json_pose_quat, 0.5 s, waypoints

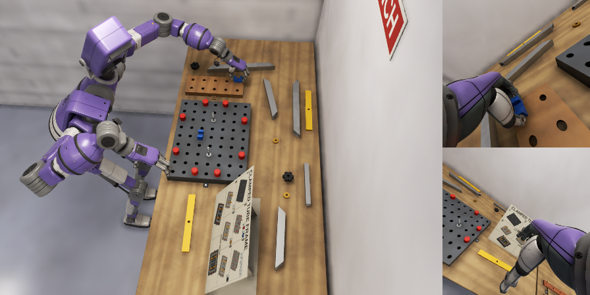R 347 -381 367, 0 0 -100, 100 0 0, 96, tips 15 -12 123, 21 106 124, 4 106 125, -13 107 122. L 603 375 54, 0 0 -100, -100 0 0, 37, tips 16 -20 124, 24 -72 125, 7 -72 125, -10 -41 61. Base. Camera 683 -1081 1529, -7 56 -82, 100 9 -2
{"right": {"position": [0.347, -0.381, 0.367], "rotation": [0.001, -0.707, -0.708, 0.001], "gripper": 0.096, "thumb": [0.015, -0.012, 0.123], "index": [0.021, 0.106, 0.124], "middle": [0.004, 0.106, 0.125], "ring": [-0.013, 0.107, 0.122]}, "left": {"position": [0.603, 0.375, 0.054], "rotation": [0.001, -0.708, 0.706, 0.001], "gripper": 0.037, "thumb": [0.016, -0.020, 0.124], "index": [0.024, -0.072, 0.125], "middle": [0.007, -0.072, 0.125], "ring": [-0.010, -0.041, 0.061]}, "base": [0.000, 0.000, 0.000]}

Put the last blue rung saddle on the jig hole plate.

{"right": {"position": [0.346, -0.381, 0.367], "rotation": [0.000, -0.707, -0.707, 0.000]}, "left": {"position": [0.607, 0.325, 0.114], "rotation": [0.002, -0.639, 0.770, 0.000], "gripper": 0.022, "thumb": [0.016, -0.037, 0.120], "index": [0.023, -0.063, 0.124], "middle": [0.006, -0.062, 0.122], "ring": [-0.010, -0.042, 0.056]}}
